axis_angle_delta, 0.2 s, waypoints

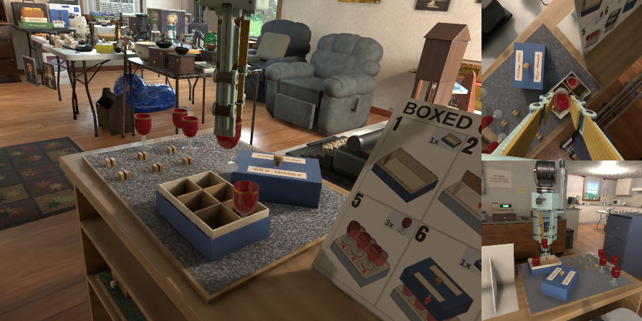R 867 -294 1006, 0 0 -100, -79 -61 0, 41. Base. Camera 514 -716 1169, 62 68 -40, 76 -65 7

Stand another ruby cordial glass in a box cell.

position: 0.0 0.0 -1.9; rotation: -0.46 0.36 0.81 0.3; gripper: 4.0
base: 0.0 -0.1 0.0
